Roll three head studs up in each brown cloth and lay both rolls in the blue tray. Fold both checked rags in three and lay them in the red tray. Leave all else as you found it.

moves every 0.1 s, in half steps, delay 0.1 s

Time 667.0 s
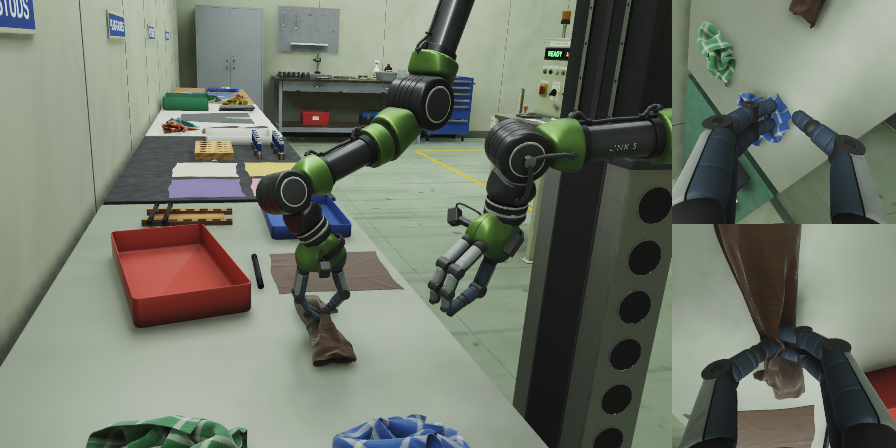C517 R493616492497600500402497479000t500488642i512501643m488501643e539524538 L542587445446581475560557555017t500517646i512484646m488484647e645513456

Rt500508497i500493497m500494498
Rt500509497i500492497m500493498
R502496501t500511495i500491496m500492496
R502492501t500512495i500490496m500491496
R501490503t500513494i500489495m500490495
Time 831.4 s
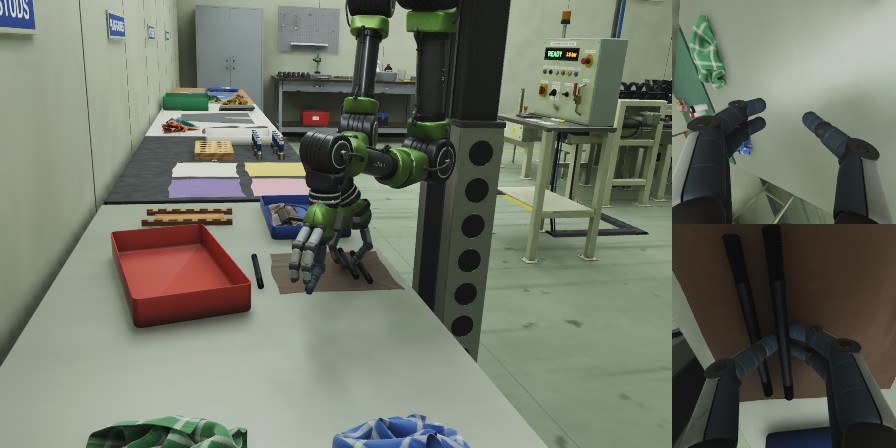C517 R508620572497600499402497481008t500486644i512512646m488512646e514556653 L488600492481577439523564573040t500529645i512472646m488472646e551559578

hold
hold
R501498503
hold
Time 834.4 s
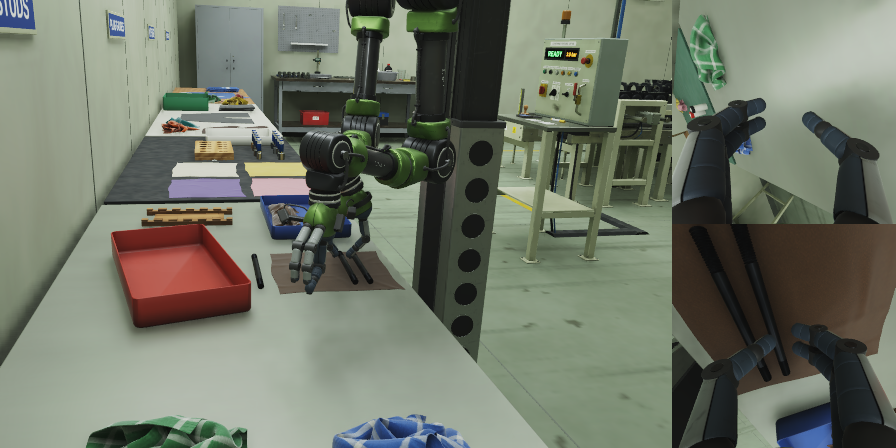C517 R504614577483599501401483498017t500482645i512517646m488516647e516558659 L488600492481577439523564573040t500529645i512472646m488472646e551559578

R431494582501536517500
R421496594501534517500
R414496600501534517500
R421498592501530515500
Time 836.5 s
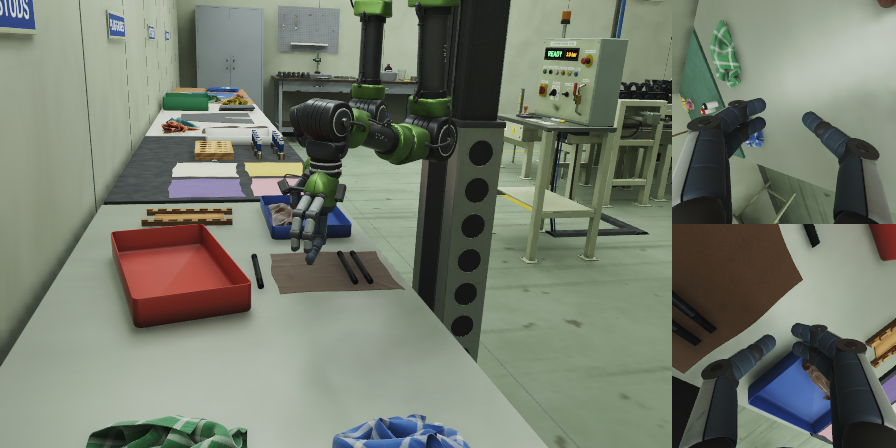C517 R482597601470595509409469529017t500482645i512517646m488516647e521545678 L488584493481577439523564573040t500529645i512472646m488472646e551544578

R501442503e500442500 L502442501e500442500
R501442503e500442500 L501442503e500442500
R501446503e500442500 L501446503e500442500
R502456501e500444500 L501456503e501442503
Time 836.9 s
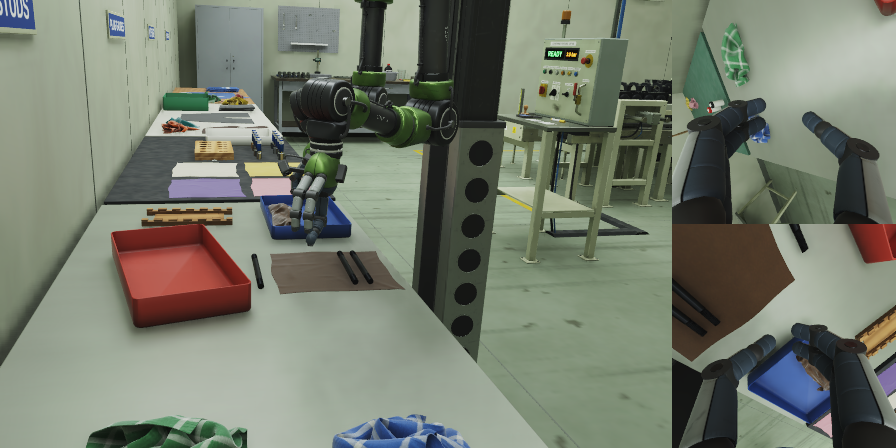C517 R482588601470595509409469529017t500482645i512517646m488516647e521536678 L488575493481577439523564573040t500529645i512472646m488472646e551536578

L501472503
hold
hold
R501496503
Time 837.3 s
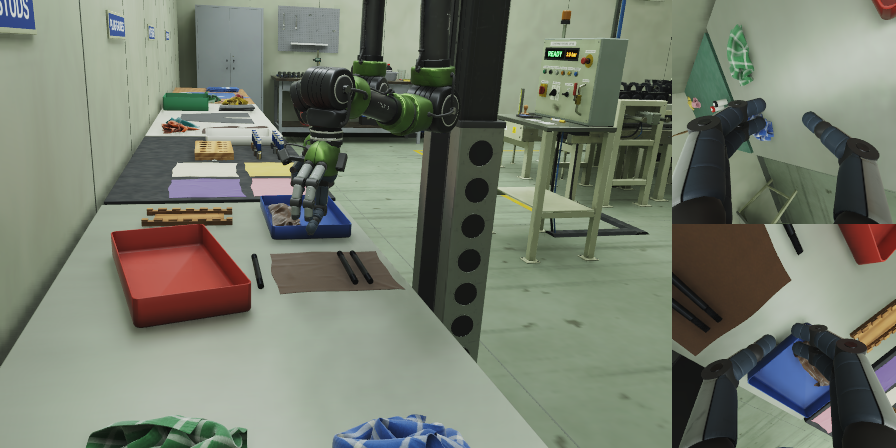C517 R482585601470595509409469529017t500482645i512517646m488516647e521531678 L488572493481577439523564573040t500529645i512472646m488472646e551531578

L502496501
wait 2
B498502500
B493509500
L504498501 B485521501
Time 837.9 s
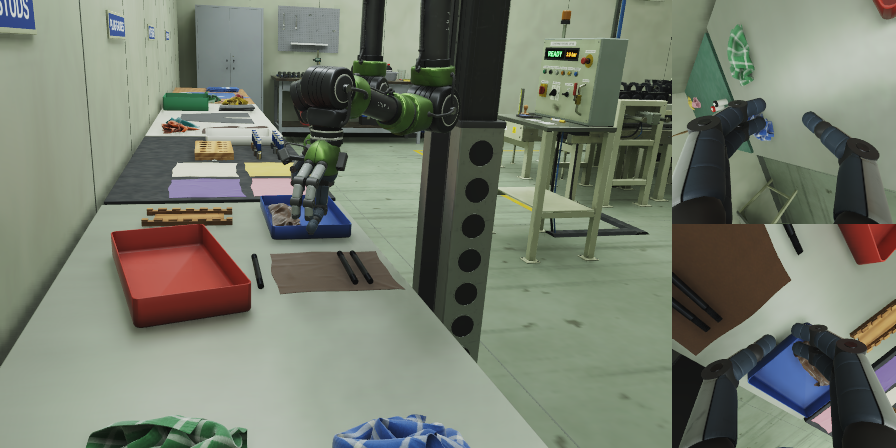C517 R483585601471595509409469529017t500482645i512517646m488516647e522531677 L489572492481577438523564573040t500529645i512472646m488472646e552531577

B477532501
B470541501
B465547501
B462551502
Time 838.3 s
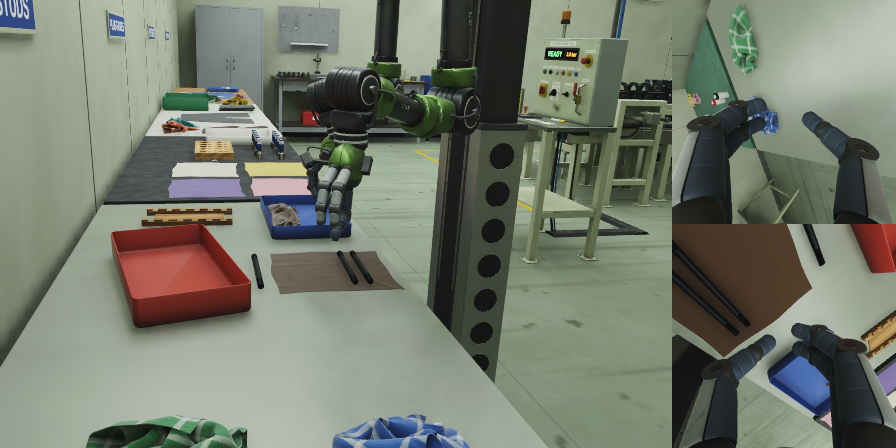C517 R498585587470595509409469529017t500482645i512517646m488516647e537531664 L505572478481577439523564573040t500529645i512472646m488472646e567531564

B462551501
B465548501
B469542501
B475534501
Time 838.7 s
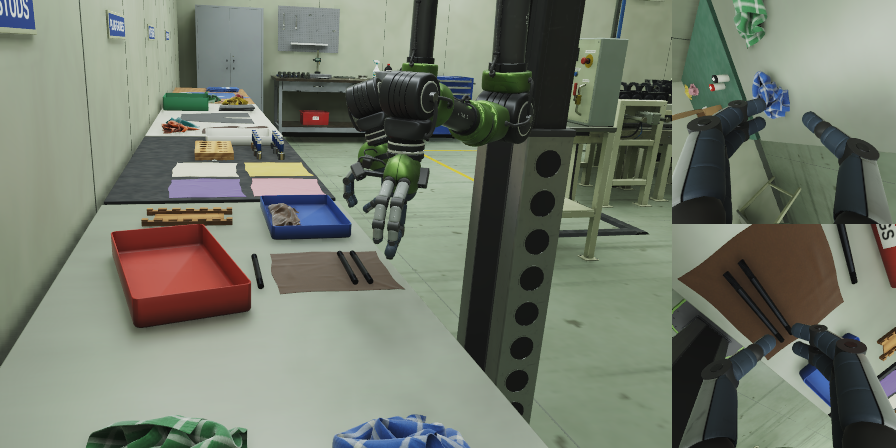C517 R516585571470595509409469528017t500482645i512517646m488516647e551531651 L523572462481577439522564573040t500529645i512472646m488472646e582531551

B482524501
B491512501
hold
hold
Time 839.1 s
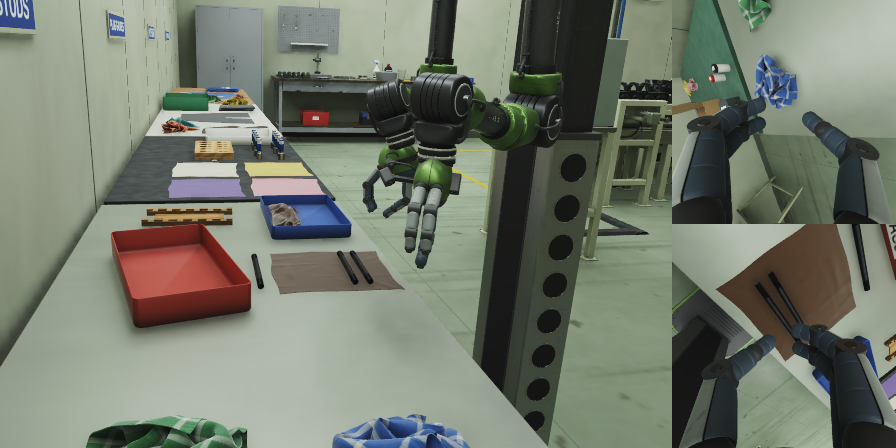C517 R525585564470595509409468528017t500482645i512517646m488516647e562531642 L532572455481577439522564573040t500529645i512472646m488472646e593531542

hold
hold
hold
hold
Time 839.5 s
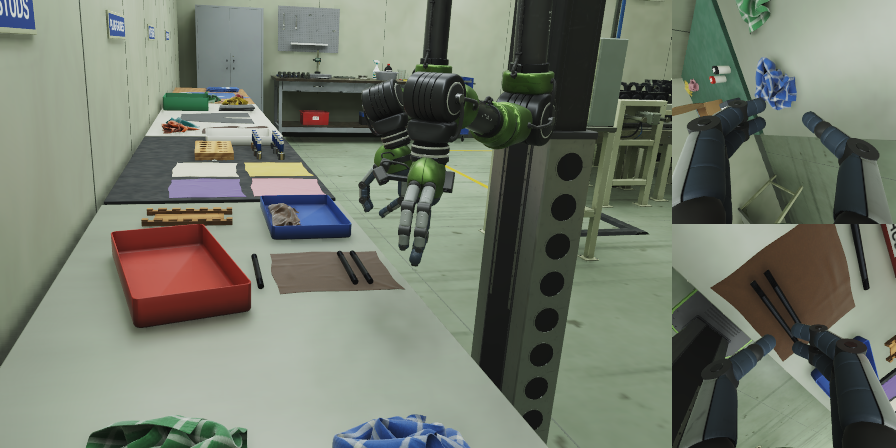C517 R523585565471595509409469528017t500482645i512517646m488516647e561531642 L530572456482577438523564573040t500529645i512472646m488472646e593531542

hold
hold
hold
R496500505t500499500i500501500m500502500 L496498505t500501500i500498500m500498500
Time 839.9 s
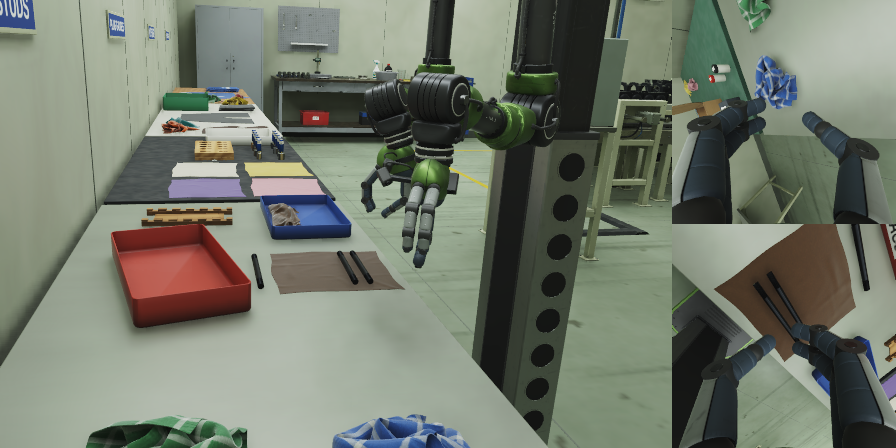C517 R524585564470595509409469528017t500482645i512517646m488516647e561531642 L531572456481577439522564573040t500529645i512472646m488472646e593531542

R480500508499506497500t500491500i500510500m500510500 L485498514504496501500t500505500i500495500m500495500
R460502512497514495500t500484500i500516500m500517500 L467498525507492504500
R430506521494524492500m500514500 L441500544513486506500
R406512530493530489500 L422506563517482506500
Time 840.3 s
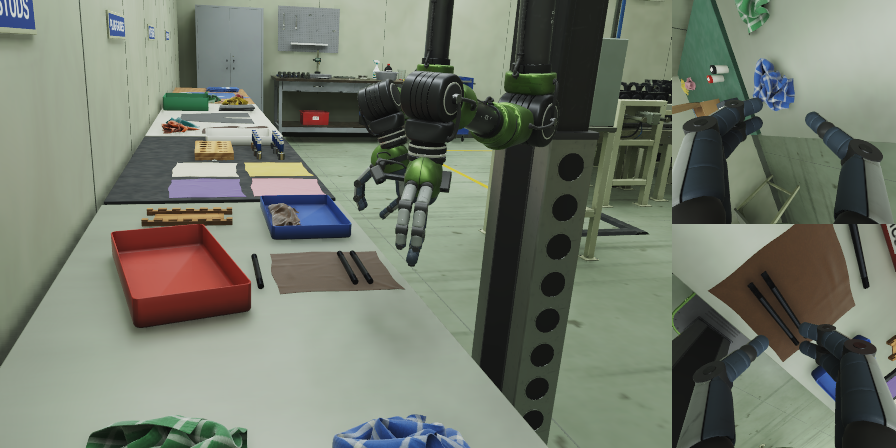C517 R520585565472596509410471532039t500471646i512527646m488528647e561531642 L528572458482578440520563575048t500533645i512468646m488468646e592531541

R392516540492534487500 L409512579522482505500
R388520547492536485500 L406520593525482502500
R393522551490534484500 L410526601528484499500
R398524553490534484500 L417532605531486495500
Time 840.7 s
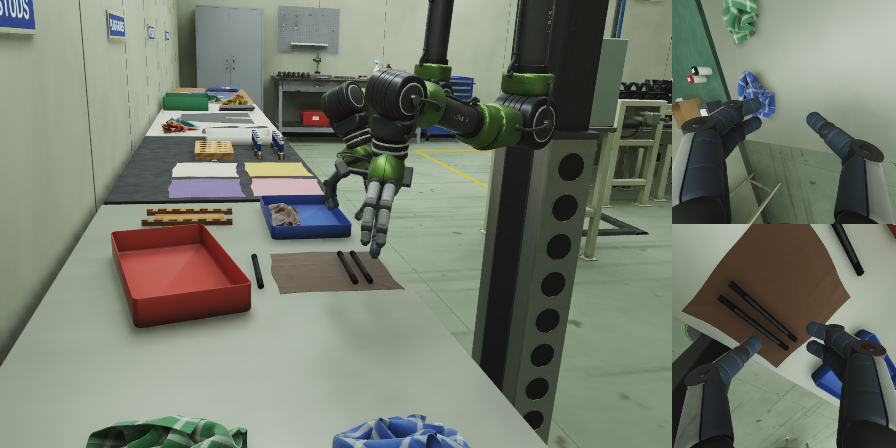C517 R502588572483598509416480551049t500466645i512533646m488533647e557531637 L512575472487585448510553584049t500534645i512467646m488468646e588531535

R407526553489532484500 L424536608532490494500
R415526552489530484500 L428538609535492490500
R423526548486526485500 L432540610535496490500
R431526544486524485500 L435538609535500489500
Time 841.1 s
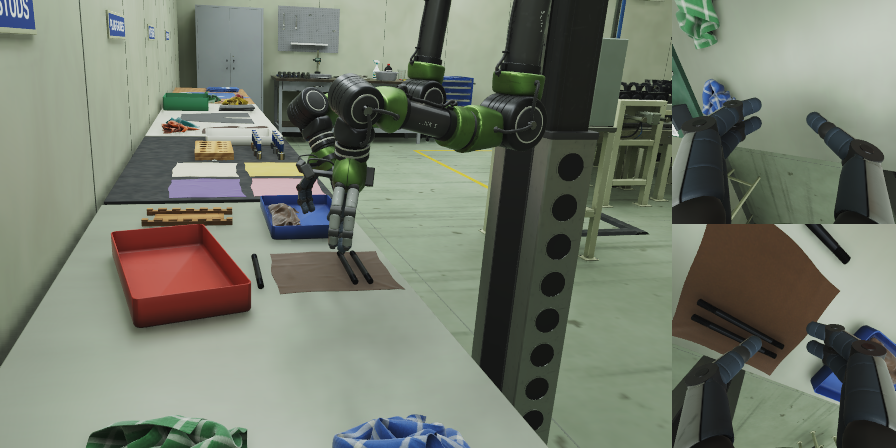C517 R490592579492600506423490563049t500466645i512533646m488533647e553531635 L502580487493592461507540592050t500534645i512467646m488467646e582531532

R435526537484522484500 L438536604535506490500
R443526534484520484500 L442534599535510490500
R448524525484518484500 L441534594536510493500
R451524520484518484500 L440536592537510495500
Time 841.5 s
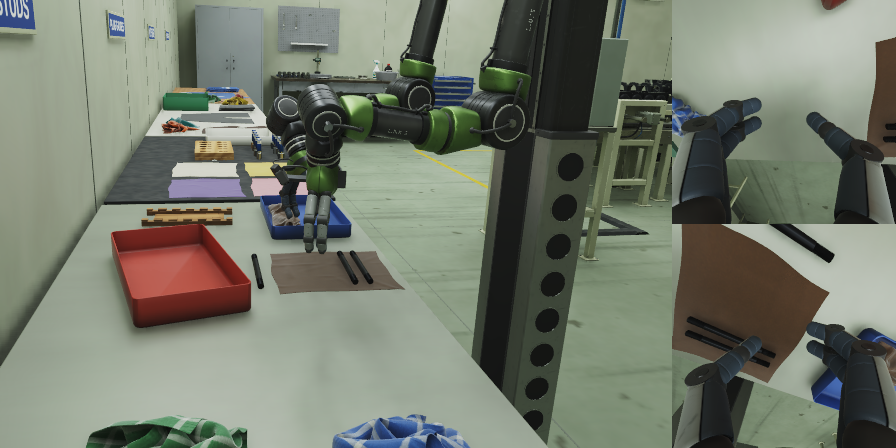C517 R479597585503600497432504573049t500466645i512533646m488533647e544529634 L491587505498598481513519597050t500534645i512467646m488467646e571530528

R449526513482520486500 L436540591539508498500
R446528510481522487500 L436546591538504500500
R443532506480526489500 L434552590540498501500
R442536504480528491500 L436556591540492501500
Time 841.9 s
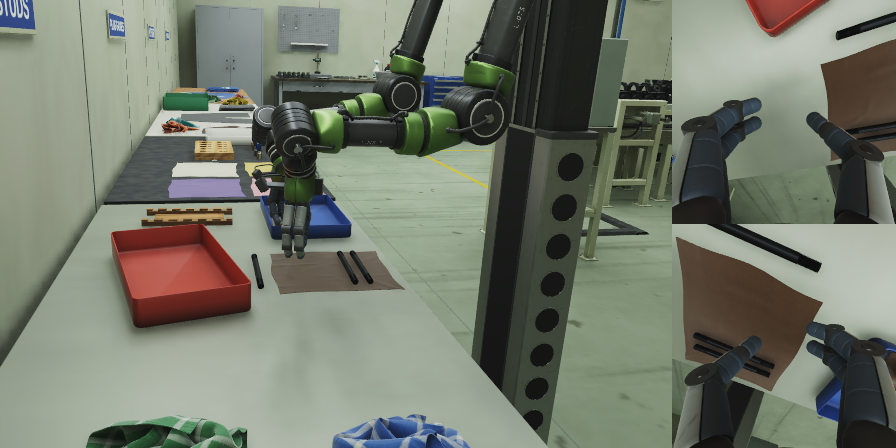C517 R472601586509599488440515578049t500466645i512533646m488533647e537528633 L482593518499600498516502599050t500534645i512467646m488467646e563528527

R441538501480532491500 L437560589538484500500
R441538500482534492500 L441564584538478500500
R444538496484536492500 L446566575536470499500
R449538494486534491500 L451564566532466498500
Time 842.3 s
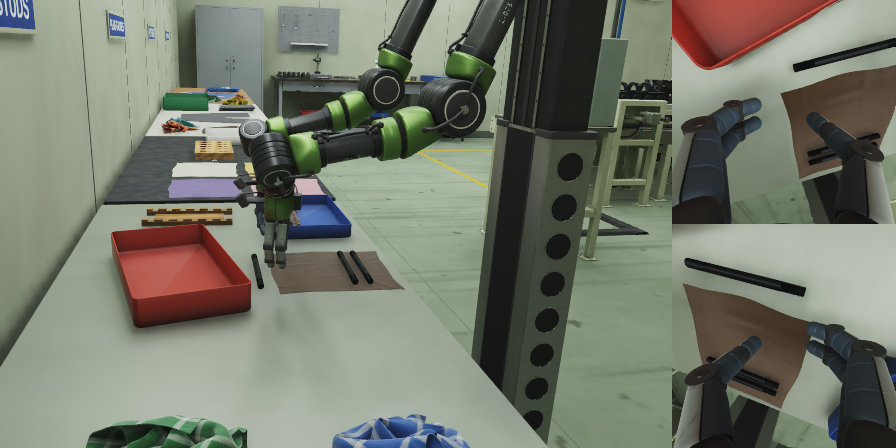C517 R461608586511596474457528586049t500466645i512533646m488533647e524523633 L470604533499598521506479598050t500534645i512467646m488467646e549524524

R460532493488530492500 L462556551527466496500
R473524493491524495500 L474544535520470496500
R485514495495516496500 L486528518
L495512509
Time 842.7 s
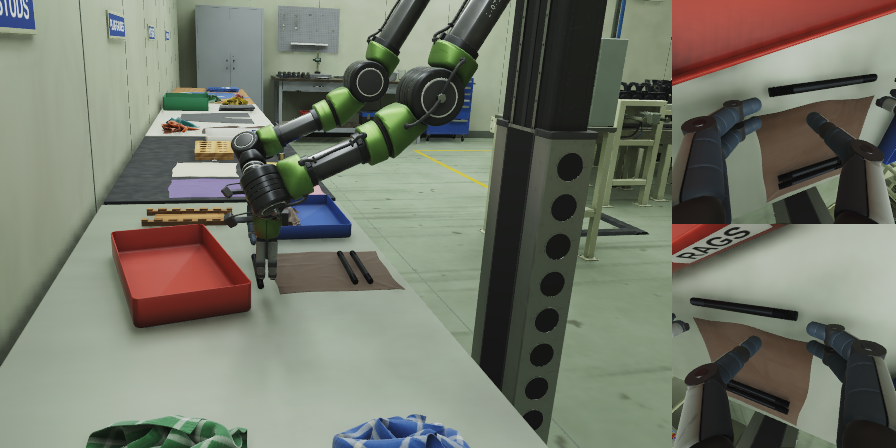C517 R456612584511594468470534589049t500466645i512533646m488533647e517520632 L465612540497595532491468594050t500534645i512467646m488467646e542520523

hold
hold
hold
hold
